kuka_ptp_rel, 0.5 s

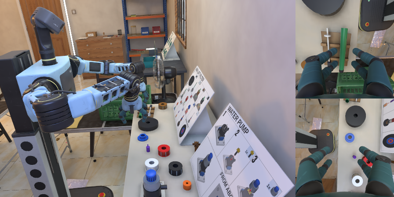R joints 112 64 -107 118 115 -69 51, 419 -158 970, 1 41 -91, 100 -4 0, 67, tips 19 -42 131, 19 42 131, -19 42 131, -19 -42 131. L joints 60 48 -60 109 -107 102 -133, 451 201 875, -1 1 -100, -99 11 1, 35, tips 19 26 131, 19 -25 131, -19 -25 131, -19 25 131. Torso joints 643. Base. Camera 450 -1060 1451, 4 91 -40, 100 -7 -7

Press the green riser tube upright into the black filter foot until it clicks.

R: PTP_REL {A1 -3.78, A2 7.85, A3 -2.01, A4 -1.69, A5 -7.08, A6 9.39, A7 10.31}
R: GRIP(67.6)
L: PTP_REL {A1 -0.49, A2 -0.75, A3 -0.82, A4 -0.89, A5 -0.91, A6 -0.99, A7 -1.20}
L: GRIP(34.8)
